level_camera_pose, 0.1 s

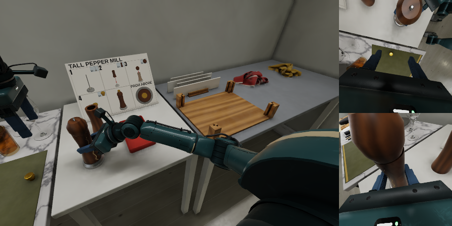R -304 416 363, -90 44 3, 4 0 100, 45. L -400 280 320, 0 100 0, 45 0 -89, 74. Base. Camera 511, 0 60 80, 100 0 0
R424604341410544503504500600045 L400570330500600500545500411074 B500500500

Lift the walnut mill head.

R424604341410544503504500600036 L412565335500600499538499408074
